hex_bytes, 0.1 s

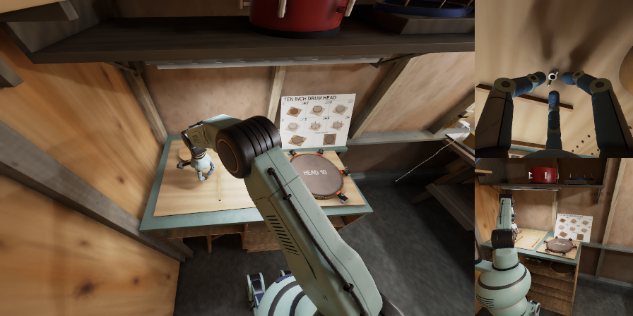R -166 660 448, 0 100 -1, 11 1 99, 28, tips 0 -22 147, 19 11 146, -19 11 146. Base. Head -5 50. Camera 708, 0 77 64, 100 0 0

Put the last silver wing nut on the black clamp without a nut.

8017FF863800800800CE4800800800800800800800800800800800800800800
